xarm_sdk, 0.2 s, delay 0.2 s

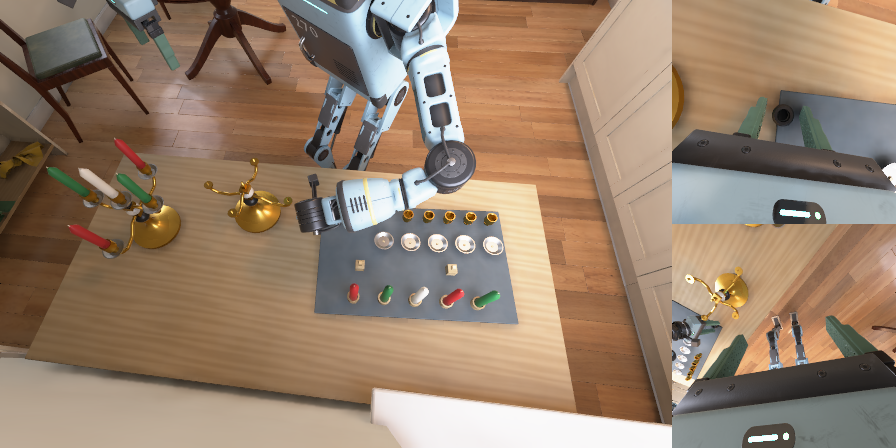R 489 -93 405, 0 0 -100, 0 -100 0, 110. L 398 286 26, -40 -29 -87, -58 82 0, 46. Base. Camera 659 614 837, -29 -31 -91, -69 72 -3
right.set_servo_cartesian([489.5, -92.9, 404.6, -179.9, -0.1, 0.0])
right.set_gripper_position(850)
left.set_servo_cartesian([397.5, 285.6, 25.7, -179.9, -29.6, -144.8])
left.set_gripper_position(359)
base.move(0.0, 0.0, 0.0)

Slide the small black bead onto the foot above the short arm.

right.set_servo_cartesian([489.5, -93.0, 404.3, -179.9, -0.1, 0.0])
left.set_servo_cartesian([397.7, 285.5, 25.4, -179.9, -29.6, -144.8])
left.set_gripper_position(189)
base.move(0.1, 0.0, 0.0)
